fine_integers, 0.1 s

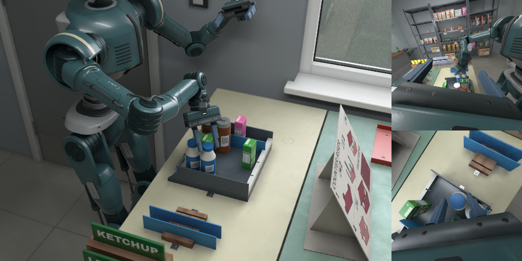R 437 -109 160, 36 -36 -86, -71 -70 0, 46. L 389 249 433, 6 -100 -7, -93 -3 -36, 110. Base. Camera 881 -1291 1152, -31 74 -59, 93 37 -1
43733,-10914,15955,26298,-10974,7175,4640,38882,24921,43345,11096,-15177,14792,11000,0,0,0

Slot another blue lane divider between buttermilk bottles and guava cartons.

43721,-10913,16406,26297,-10974,7180,4640,38880,24924,43350,11095,-15176,14792,11000,3,3,0
